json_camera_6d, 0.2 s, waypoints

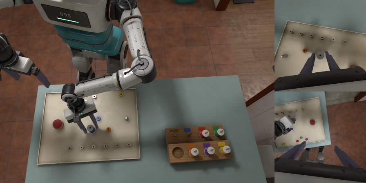R -441 -46 873, 0 38 92, -97 -23 10, 128. L -223 175 999, 14 65 74, -92 37 -15, 46. Base. Camera 1030, 0 -38 -92
{"right": {"position": [-0.441, -0.046, 0.873], "rotation": [-0.250, 0.894, -0.372, -0.968, -0.230, 0.099], "gripper": 0.128}, "left": {"position": [-0.223, 0.175, 0.999], "rotation": [0.373, 0.662, -0.650, -0.917, 0.370, -0.149], "gripper": 0.046}, "base": [0.000, 0.000, 0.000]}

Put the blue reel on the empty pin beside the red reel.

{"right": {"position": [-0.441, -0.046, 0.873], "rotation": [-0.250, 0.894, -0.372, -0.968, -0.230, 0.098], "gripper": 0.128}, "left": {"position": [-0.223, 0.175, 0.999], "rotation": [0.373, 0.662, -0.650, -0.917, 0.369, -0.150], "gripper": 0.027}, "base": [0.000, 0.000, 0.000]}
